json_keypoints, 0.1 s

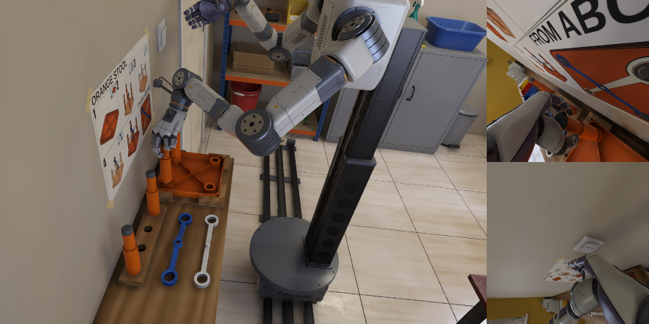R 506 -66 544, -3 99 14, 90 8 -43, 96, tips 15 -12 123, 21 106 124, 4 106 125, -13 107 122, -28 104 102. L 577 223 183, 0 1 -100, -41 -91 0, 35, tips 15 -22 125, 24 -72 125, 7 -71 125, -10 -41 66, -21 -39 59. Base. Camera 347 1073 839, -2 -78 -62, -99 -5 10
{"right": {"points": [509.1, -185.2, 527.3, 454.0, -71.3, 569.0, 558.2, -61.6, 519.0], "thumb": [14.9, -12.0, 123.1], "index": [21.1, 105.6, 124.2], "middle": [3.9, 106.3, 125.3], "ring": [-12.6, 106.7, 121.6], "little": [-28.1, 104.4, 102.2]}, "left": {"points": [577.5, 222.6, 302.6, 565.6, 198.3, 182.5, 588.3, 248.3, 182.7], "thumb": [14.8, -21.8, 124.6], "index": [23.9, -71.9, 125.0], "middle": [6.6, -71.5, 124.9], "ring": [-9.5, -40.5, 65.7], "little": [-20.9, -39.5, 59.1]}, "base": [0.0, 0.0, 0.000]}

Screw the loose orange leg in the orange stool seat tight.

{"right": {"points": [508.8, -184.8, 527.4, 453.6, -70.8, 569.0, 557.8, -61.1, 519.0]}, "left": {"points": [577.5, 222.5, 302.6, 567.2, 201.7, 182.6, 586.7, 244.6, 182.7], "thumb": [14.8, -27.8, 124.6], "index": [23.9, -62.9, 125.9], "middle": [6.6, -67.5, 125.9], "ring": [-9.5, -40.6, 65.3], "little": [-20.7, -39.5, 59.3]}}
